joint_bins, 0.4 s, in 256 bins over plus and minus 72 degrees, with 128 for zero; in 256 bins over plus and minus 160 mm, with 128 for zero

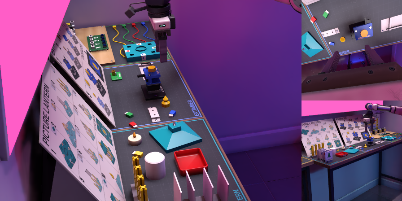R joints 44 93 -79 110 97 -99 56, 693 91 156, 0 1 -100, 19 -98 -1, 72. Torso joints 590. Camera 614 1486 763, 8 -87 -48, -100 -5 -7

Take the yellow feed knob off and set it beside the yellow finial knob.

133 125 124 122 122 130 114 167 128
